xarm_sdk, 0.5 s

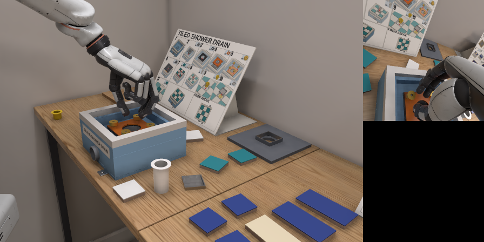R 429 -362 116, -1 1 -100, 0 -100 -1, 24, tips 22 45 176, 33 88 177, 9 91 178, -14 57 88, -31 56 78. Base. Camera -486 -464 492, 91 -4 -41, -3 -100 1
arm.set_servo_cartesian([429.5, -362.1, 116.3, -179.5, 0.5, -0.2])
arm.set_gripper_position(147)
arm.move_thumb(22.5, 44.6, 175.8)
arm.move_index(33.3, 88.3, 177.3)
arm.move_middle(9.4, 90.7, 178.4)
arm.move_ring(-13.5, 56.9, 88.1)
arm.move_little(-31.5, 56.4, 78.2)
base.move(0.0, 0.0, 0.0)

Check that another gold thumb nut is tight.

arm.set_servo_cartesian([451.7, -367.2, 99.0, -179.4, 0.1, -1.0])
arm.set_gripper_position(161)
arm.move_thumb(21.7, 43.3, 176.3)
arm.move_index(33.3, 89.5, 177.8)
arm.move_middle(9.4, 90.6, 178.4)
arm.move_ring(-14.0, 56.8, 93.6)
arm.move_little(-29.8, 55.4, 83.5)
base.move(0.1, 0.1, 0.0)
